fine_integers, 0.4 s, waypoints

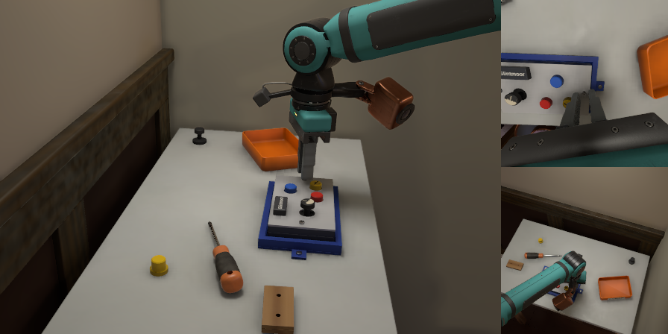R 740 -116 59, 0 0 -100, 52 -85 0, 17. Camera 498 747 470, 34 -84 -42, -92 -39 3
73999,-11645,5871,-30207,-8508,-4,1732

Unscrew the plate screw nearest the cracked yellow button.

74037,-11530,5091,-31075,-4622,-11,1732
